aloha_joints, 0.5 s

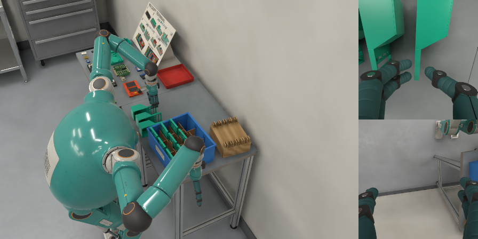R joints 106 124 -55 129 124 -100 -53, 299 -381 1042, -1 0 -100, 0 100 0, 126, tips 0 -75 146, 12 74 147, -12 74 147. L joints 126 106 -109 138 95 -73 -31, 341 321 863, -2 0 -100, -7 100 1, 20, tips 0 19 146, 12 -18 147, -12 -18 147. Torso joints 395. Base. Camera -25 -1134 2201, 24 67 -70, 94 -34 0
[2.207, 1.846, -1.902, 2.410, 1.660, -1.280, -0.539, 0.16, 0.000, 0.019, 0.146, 0.012, -0.018, 0.147, -0.012, -0.018, 0.147, 1.847, 2.170, -0.953, 2.260, 2.160, -1.750, -0.925, 1.00, 0.000, -0.075, 0.146, 0.012, 0.074, 0.147, -0.012, 0.074, 0.147, 0.395, 0.000, 0.000, 0.000]

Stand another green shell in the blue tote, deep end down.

[2.080, 1.793, -1.954, 2.402, 1.519, -1.142, -0.488, 0.16, 0.000, 0.020, 0.146, 0.012, -0.018, 0.147, -0.012, -0.018, 0.147, 1.847, 2.170, -0.954, 2.259, 2.160, -1.750, -0.926, 1.00, 0.000, -0.075, 0.146, 0.012, 0.074, 0.147, -0.012, 0.074, 0.147, 0.395, 0.000, 0.000, 0.000]
